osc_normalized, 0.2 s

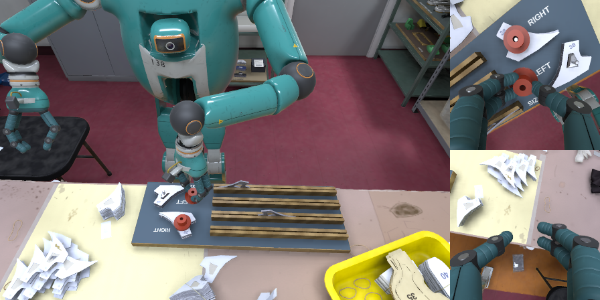R 434 -321 187, 54 0 -84, 22 -96 14, 33, tips 0 -26 145, 12 25 146, -12 25 147. L 501 84 96, 9 -5 -99, -60 -80 -2, 14, tips 0 15 144, 12 -16 146, -12 -16 146. Base. Camera 913 195 716, -67 -4 -74, -4 100 -1

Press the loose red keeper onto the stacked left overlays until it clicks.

[0.000, 0.000, 0.000, 0.000, 0.000, 0.000, 0.47, 0.000, 0.000, 0.000, 0.000, 0.000, 0.000, 0.000, 0.000, 0.000, -0.058, -0.195, 0.028, 0.012, -0.022, 0.001, 1.00, 0.000, 0.000, 0.000, 0.000, 0.000, 0.000, 0.000, 0.000, 0.000, 0.000, 0.000, 0.000]
